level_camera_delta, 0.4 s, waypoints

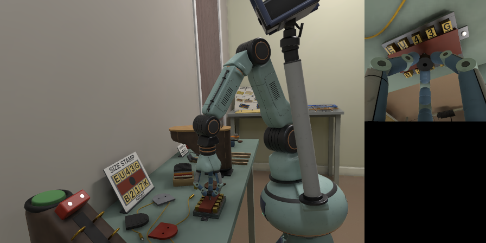R 69 421 880, -1 100 2, 96 1 28, 21, tips 0 -19 146, 16 9 147, -17 9 146. Base. Camera 485, -1 17 99, 100 8 0

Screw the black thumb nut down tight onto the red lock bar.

R500502500500500500485t500509496i492494496m508495496 B500500500
